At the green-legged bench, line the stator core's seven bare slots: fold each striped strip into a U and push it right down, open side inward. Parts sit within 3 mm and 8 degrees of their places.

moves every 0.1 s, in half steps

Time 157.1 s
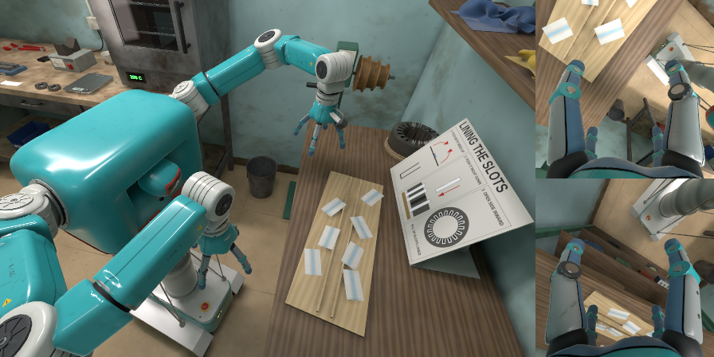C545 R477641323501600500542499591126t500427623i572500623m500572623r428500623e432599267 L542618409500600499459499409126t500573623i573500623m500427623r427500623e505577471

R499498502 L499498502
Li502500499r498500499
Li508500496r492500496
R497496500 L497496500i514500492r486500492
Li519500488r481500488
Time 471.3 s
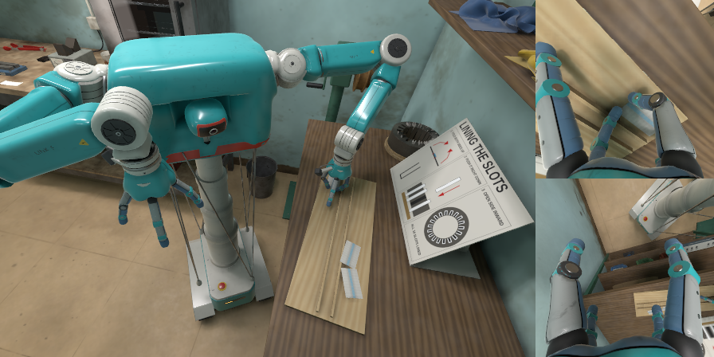C545 R451606329501600500595500531126t500427623i572500623m500572623r428500623e382575324 L566672411499600499406499533016t500515623i596500608m500485623r405500609e596574458

L518504557
L513504544
L510504535m500494503
L506504524m500493503
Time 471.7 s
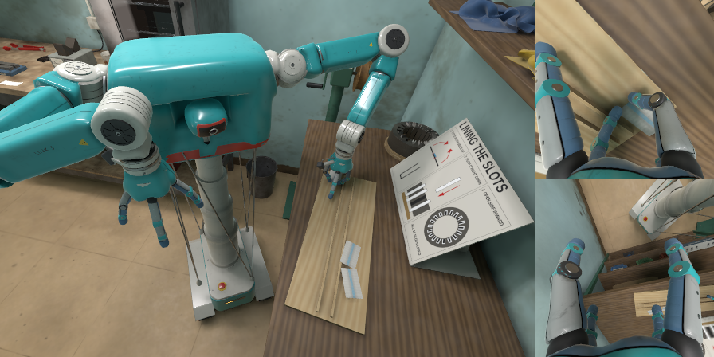C545 R451607329501600500595500531126t500427623i572500623m500572623r428500623e382575324 L568672418499600499406499533016t500515623i596500608m500486623r405500609e594569464

L503502515
L503504513
L502502510m500493503
L502494507
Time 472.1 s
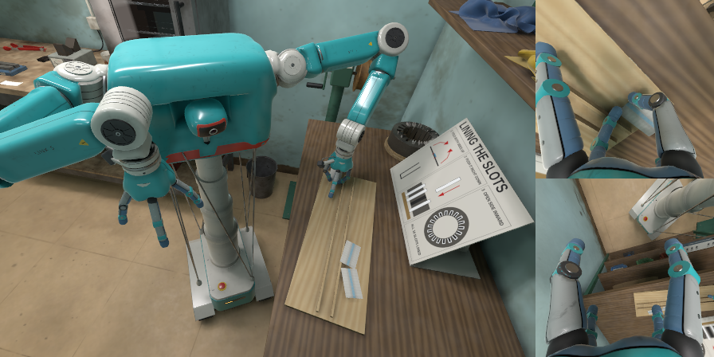C545 R451607329501600500595500531126t500427623i572500623m500572623r428500623e382575324 L569672419499600500406499533017t500515623i596500608m500485623r405500609e594568465

L501486506m500492503
L500476500
L500470503m500502499
L506476518503500500500m500505498
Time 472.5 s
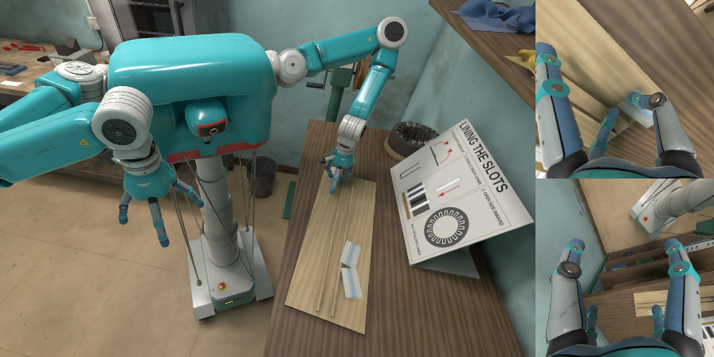C545 R451606329500600500595500531126t500427623i572500623m500572623r428500623e382575324 L569668420499600500406499533022t500515623i596500608m500480625r405500609e592565467

L510486535505500497500
L513492544507500495500m500503498
L514494546505500497500m500502499
L514494540505500497500
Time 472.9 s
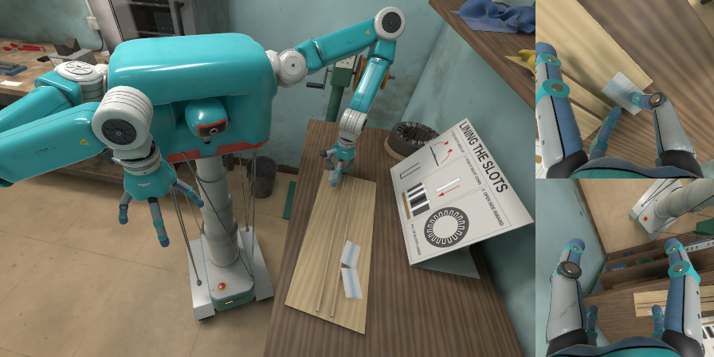C545 R451606329500600500595500531126t500427623i572500623m500572623r428500623e382575324 L572666429501600505406500533018t500515623i596500608m500484623r405500609e590560471

L510494535505500497500
L505496519
hold
hold
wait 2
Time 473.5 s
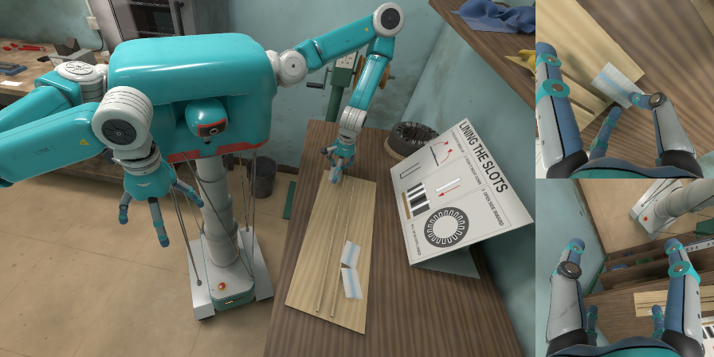C545 R451606329500600500595500531126t500427623i572500623m500572623r428500623e382575324 L573666432502600507406500533018t500515623i596500608m500484623r405500609e588557472

Lt500513499i492500506m500493499r495500495
Li486500511
Lt500515500i485500510m500493499
Li485500509m500490500
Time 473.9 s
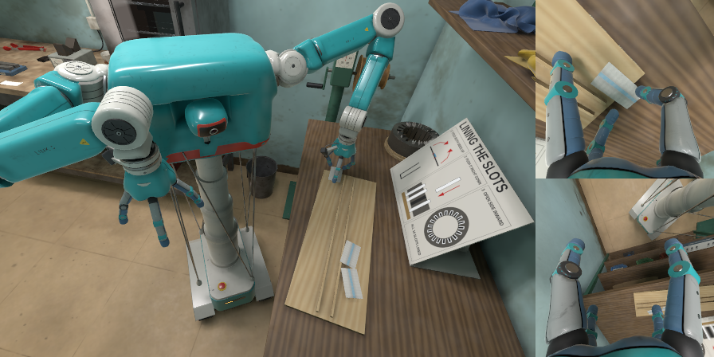C545 R451606329500600500595500531126t500427623i572500623m500572623r428500623e382575324 L573666432502600507406500533039t500530623i583500618m500478622r401500606e588557472

Li485500508m500489501
Li485500506m500491501
hold
Li492500502m500497500
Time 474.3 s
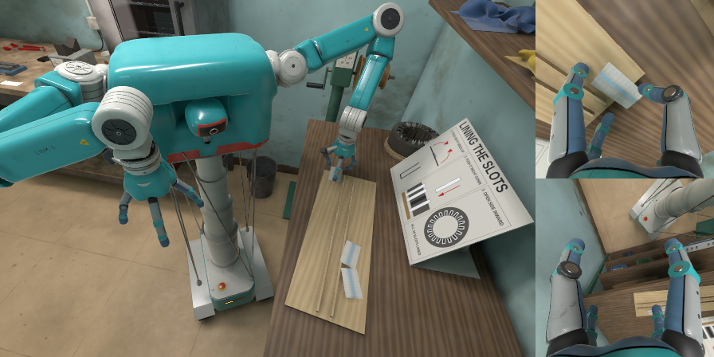C545 R451606329500600500595500531126t500427623i572500623m500572623r428500623e382575324 L573666432502600507406500533052t500533623i567500625m500468623r401500606e588557472

Li493500501
Li493500501
Li493500501
Li493500500
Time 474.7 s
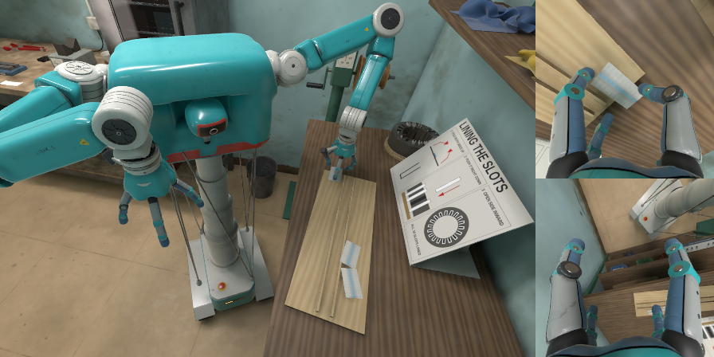C545 R451606329500600500595500531126t500427623i572500623m500572623r428500623e382575324 L573666432502600507406500533053t500533623i559500626m500467623r401500606e588557472

Li502500498
Li494500500
Li493500500
Li491500500
Li493500499
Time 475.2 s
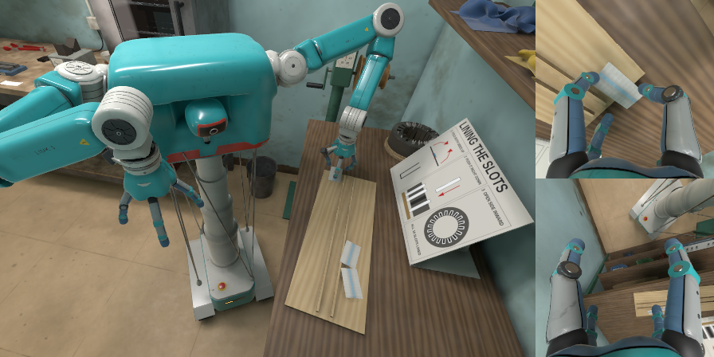C545 R451606329500600500595500531126t500427623i572500623m500572623r428500623e382575324 L573666432502600507406500533053t500533623i551500626m500467623r401500606e588557472

Li494500499
Li495500499
Li495500498
Li495500498
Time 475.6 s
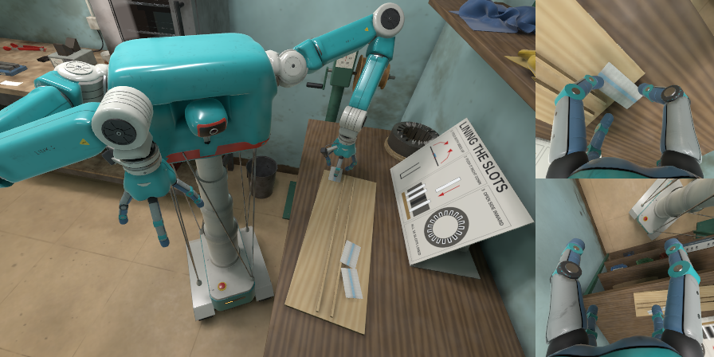C545 R451606329500600500595500531126t500427623i572500623m500572623r428500623e382575324 L573666432502600507406500533053t500533623i545500624m500467623r401500606e588557472

hold
hold
L504506511492498504500r497500497
L506514521482496506500
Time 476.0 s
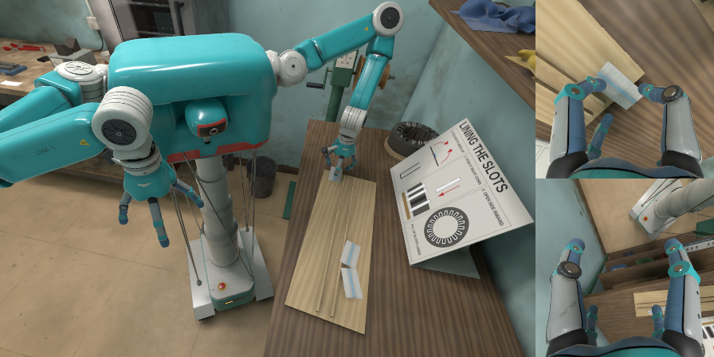C545 R451607329500600500595500531126t500427623i572500623m500572623r428500623e382575324 L574667433501600503405500532053t500533623i541500623m500467623r400500605e588557473

L506518524478496508500
L506518521478496508500r499500499
L504520514479498506500
L502520507482500506500
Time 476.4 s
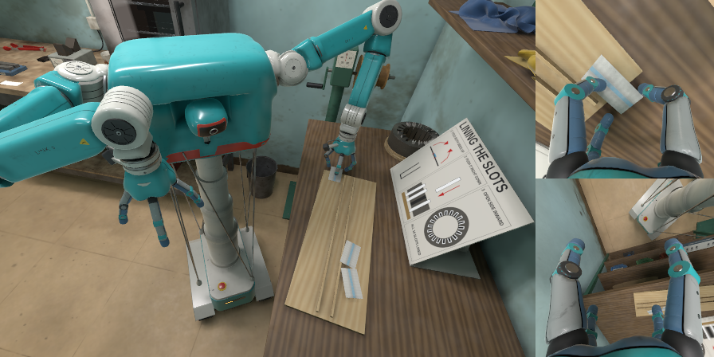C545 R451606329500600500595500531126t500427623i572500623m500572623r428500623e382575324 L575672436496599487405500531053t500533623i541500623m500467623r399500603e586554475

L497520503
L499514502
L500506500
L502502501500500500500
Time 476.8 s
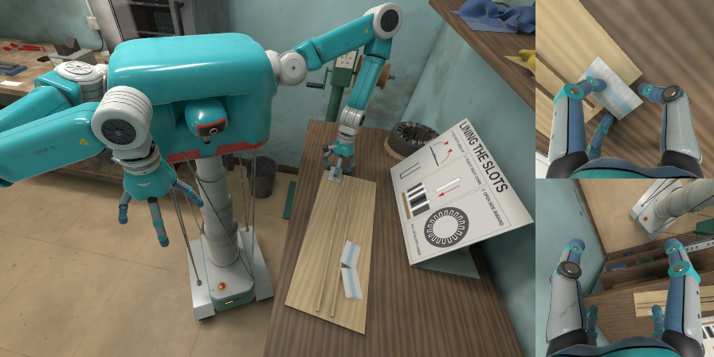C545 R451606329501600500595500531126t500427623i572500623m500572623r428500623e382575324 L574674436495599484405500531053t500533623i541500622m500467623r399500603e587556474

hold
L502502501
Lt500491500m500505501
Lt500490500
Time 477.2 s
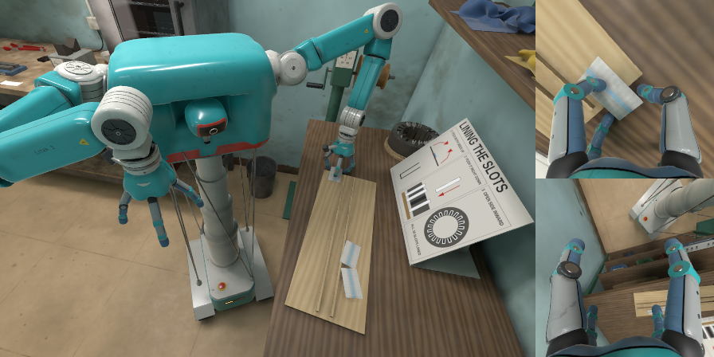C545 R451606329501600500595500531126t500427623i572500623m500572623r428500623e382575324 L574675436494598483405500531047t500529623i541500622m500469624r399500603e587556474

Lt500490500m500505501
Lt500492499m500507500
Lt500488497m500507499
Lt500488497m500508499
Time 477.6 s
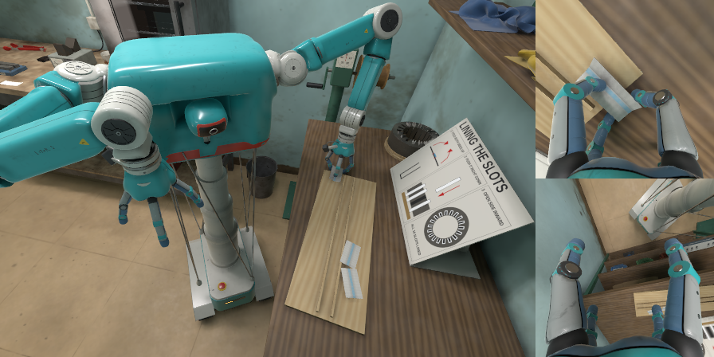C545 R451606329501600500595500531126t500427623i572500623m500572623r428500623e382575324 L575675436494598483405500531032t500519623i541500622m500474624r399500603e587556474

Lt500490497m500505499
Lt500497499m500502500
Lt500506501i500501501
hold
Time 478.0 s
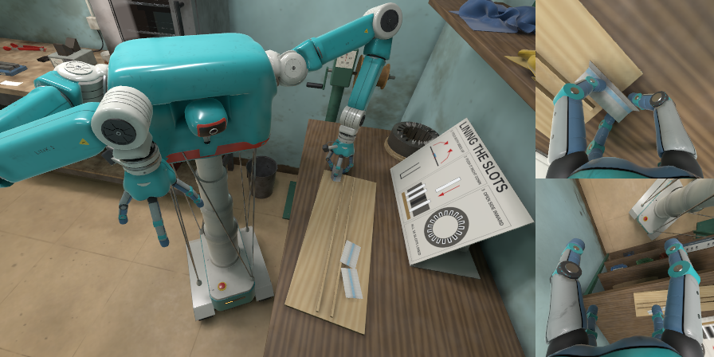C545 R451606329501600500595500531126t500427623i572500623m500572623r428500623e382575324 L575675436494598483405500531026t500515622i541500622m500475624r399500603e587556474

Lt500507502m500502500
Lm500503499
Lm500504499
Lm500505499
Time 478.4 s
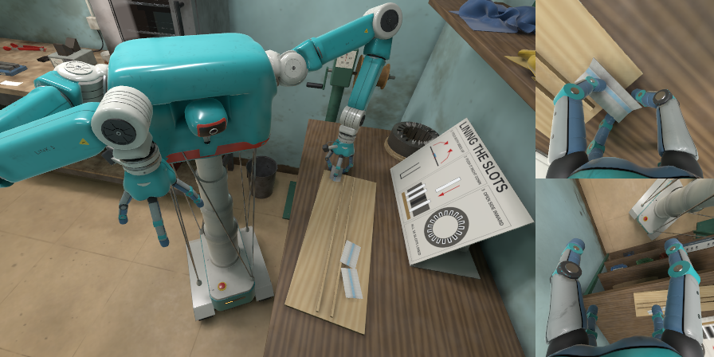C545 R451606329501600500595500531126t500427623i572500623m500572623r428500623e382575324 L575675436494598483405500531032t500522623i541500622m500476624r399500603e587556474

hold
hold
hold
Li500501501m500502500
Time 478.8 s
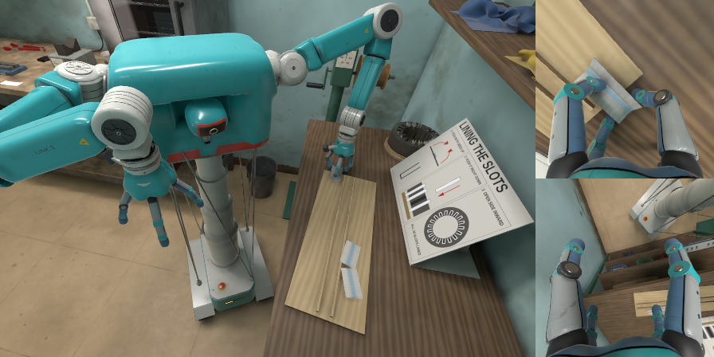C545 R451606329501600500595500531126t500427623i572500623m500572623r428500623e382575324 L575675436494598483405500531029t500522623i541500622m500479624r399500603e587556474

Li500501501m500502500
L500500500505500497500i500502500
L500496500515500492500
L500492497522500489500
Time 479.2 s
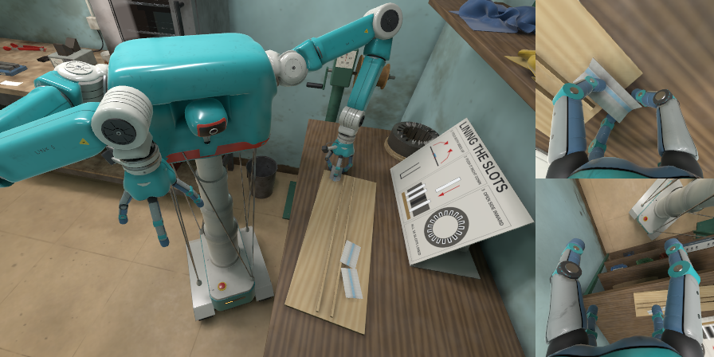C545 R451606329501600500595500531126t500427623i572500623m500572623r428500623e382575324 L574674436498599489405501531028t500522624i542500622m500480624r399500603e587556474

L500490497526500488500
L498490499526500488500
L500490500526500488500
L500490500524500486500
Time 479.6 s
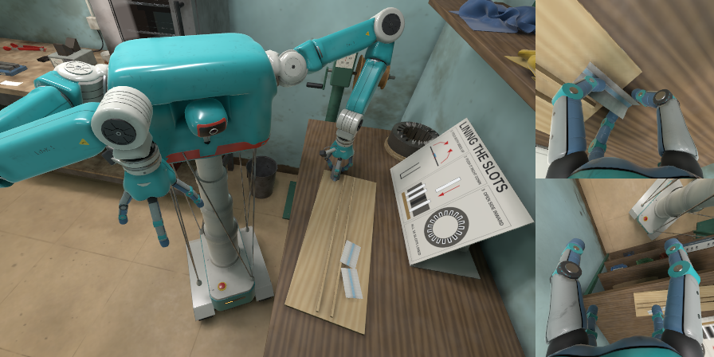C545 R451606329501600500595500531126t500427623i572500623m500572623r428500623e382575324 L574672436506600506405504531028t500522624i542500622m500480624r399500603e589559472

L500492500518500484500
L499494502512500486500
L500498503t500499499
hold
